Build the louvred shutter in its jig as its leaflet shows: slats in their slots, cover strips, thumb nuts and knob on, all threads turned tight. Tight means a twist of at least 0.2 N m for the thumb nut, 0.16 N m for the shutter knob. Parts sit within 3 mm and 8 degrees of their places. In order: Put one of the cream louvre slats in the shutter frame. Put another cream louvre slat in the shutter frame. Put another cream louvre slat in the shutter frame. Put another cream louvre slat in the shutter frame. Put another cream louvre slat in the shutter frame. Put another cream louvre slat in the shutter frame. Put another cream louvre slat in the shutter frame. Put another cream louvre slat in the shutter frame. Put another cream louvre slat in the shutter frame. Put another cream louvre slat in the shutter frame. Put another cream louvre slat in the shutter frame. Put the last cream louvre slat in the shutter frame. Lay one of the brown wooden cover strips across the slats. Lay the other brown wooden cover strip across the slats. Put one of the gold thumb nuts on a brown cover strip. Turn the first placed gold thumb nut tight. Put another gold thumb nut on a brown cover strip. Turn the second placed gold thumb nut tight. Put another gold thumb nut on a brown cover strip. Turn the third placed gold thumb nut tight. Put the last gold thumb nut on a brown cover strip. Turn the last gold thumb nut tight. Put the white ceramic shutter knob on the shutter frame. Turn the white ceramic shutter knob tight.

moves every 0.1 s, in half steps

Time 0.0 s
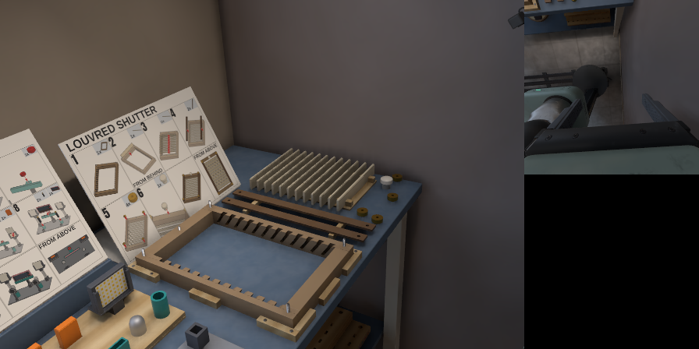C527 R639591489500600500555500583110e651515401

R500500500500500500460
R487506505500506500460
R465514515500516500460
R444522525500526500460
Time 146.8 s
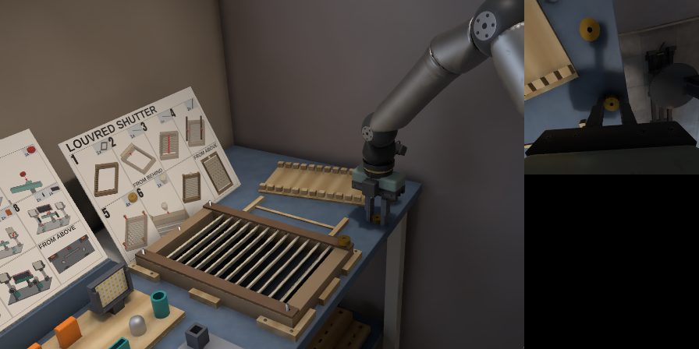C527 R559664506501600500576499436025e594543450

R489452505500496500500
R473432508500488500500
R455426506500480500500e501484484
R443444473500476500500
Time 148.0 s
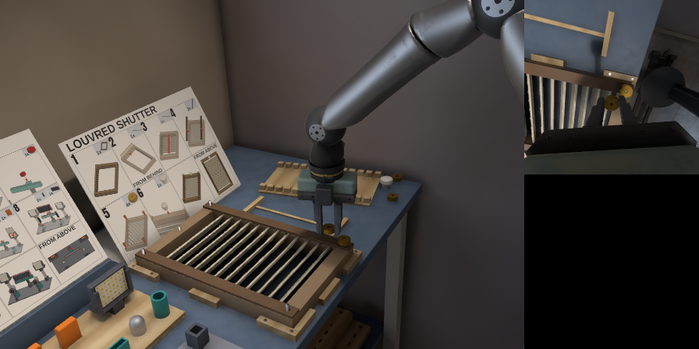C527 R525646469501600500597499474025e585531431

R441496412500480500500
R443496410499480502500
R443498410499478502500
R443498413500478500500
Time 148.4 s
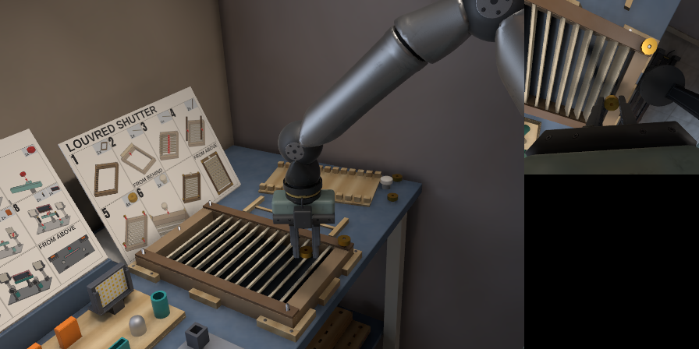C527 R512645449501600500600499490025e579530425

R446498415500480500500e472504481
R458504426498486499500e476506486
R474510439498492499500e477504487
R485512451e485502487
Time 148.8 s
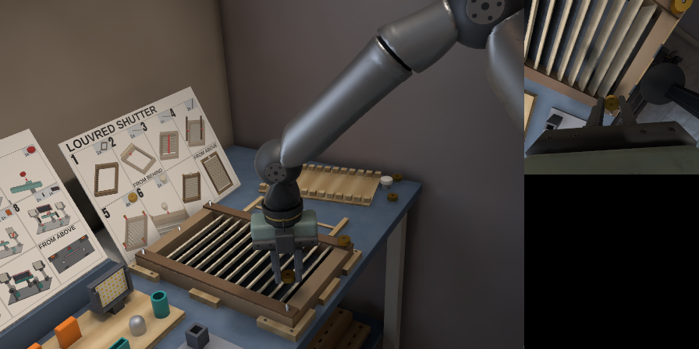C527 R504646433501600500600499500025e573531421

R493512464e490502490
R497510479
R498504489
hold
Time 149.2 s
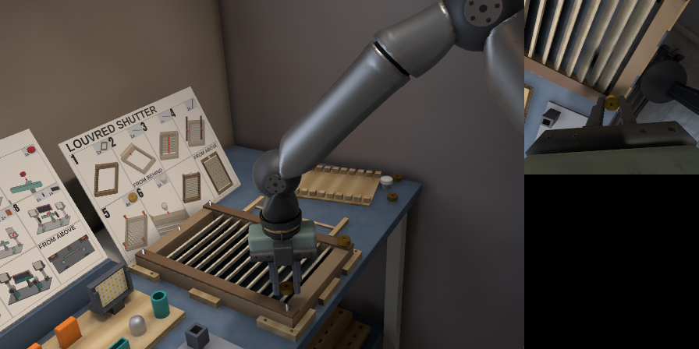C527 R503648429501600500600499500025e571531419

hold
R500500500
hold
R499500497
R501502488502498501500
R500504478
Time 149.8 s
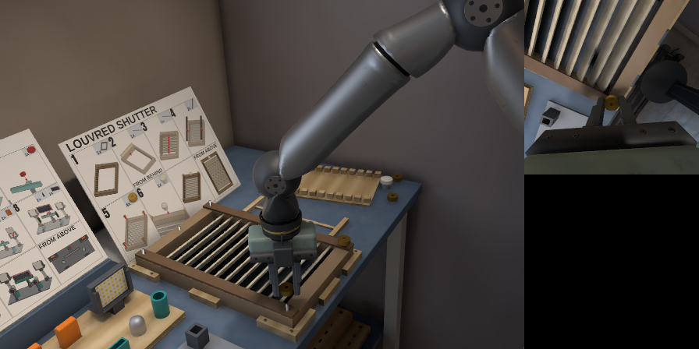C527 R503648428501600500600499500025e571531419

R500506478
R498506484
R500506490
R501506496
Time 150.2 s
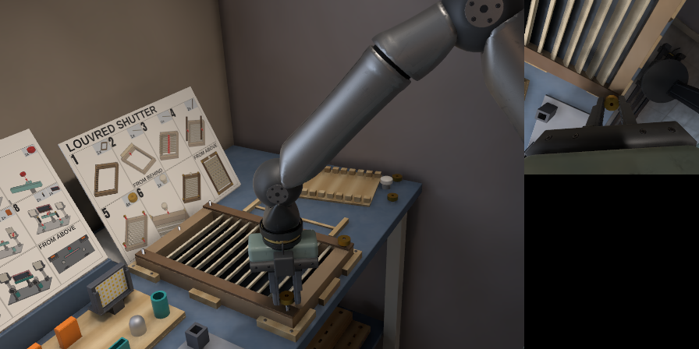C527 R503650424501600501600499500025e570531417

R501506498
R500508500
hold
hold
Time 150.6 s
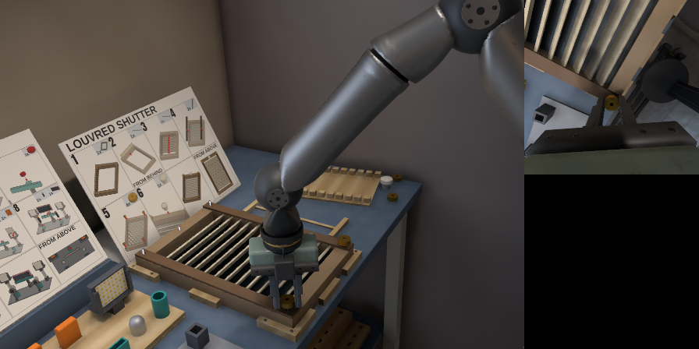C527 R503651424501600501600499500025e569532417

hold
R500506500
R497510501500506500500
R497508501500540500500
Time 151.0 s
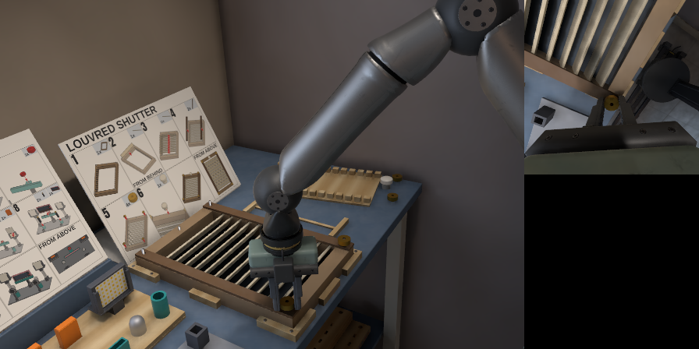C527 R503653424501600500600499494025e568532418

R499502502502576501500
R499502502502592501500
R499502502500588500513e493496478
R499502502500556500500
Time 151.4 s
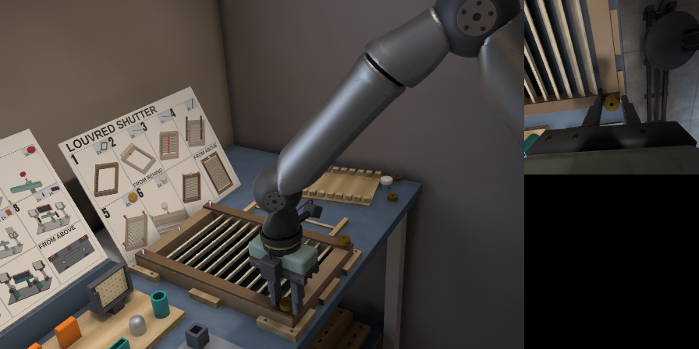C527 R503653424501600500577499436038e566531412

hold
R500498500502502501500
R500498500503500499500
R500494500512498496500
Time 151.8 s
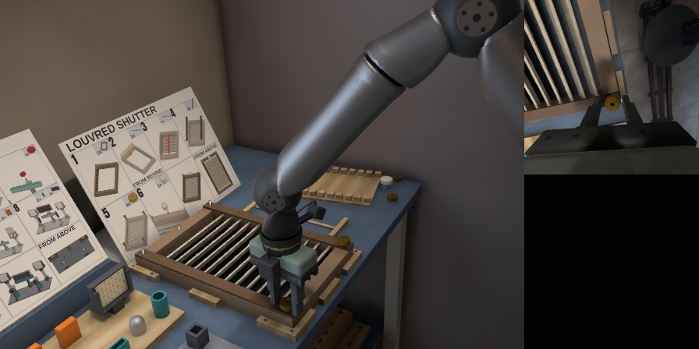C527 R503653424502600502575500434038e566531411

R501490498524498492500
R503486495529498489500
R505488496531500487500
R507488497532500488500
